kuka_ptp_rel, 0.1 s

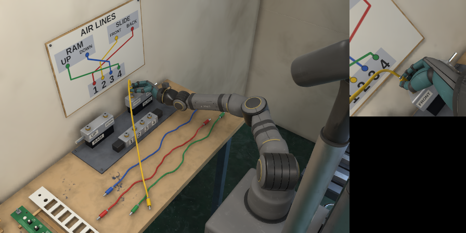R joints 55 89 69 67 97 16 -83, 739 -101 986, 66 75 1, 75 -66 -9, 8, tips 13 28 104, 18 48 105, 3 50 105. Torso joints 558. Base. Camera -116 695 1900, 46 -57 -68, -78 -62 0

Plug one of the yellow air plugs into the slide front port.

PTP_REL {A1 -0.31, A2 0.66, A3 -0.31, A4 -0.58, A5 -0.53, A6 1.11, A7 -0.48}
GRIP(0.0)
SET_thumb({thumb_x 0.5, thumb_y 4.1, thumb_z -3.0})
SET_index({index_x -0.5, index_y -2.5, index_z -1.5})
SET_middle({middle_x 0.0, middle_y -1.5, middle_z -1.0})
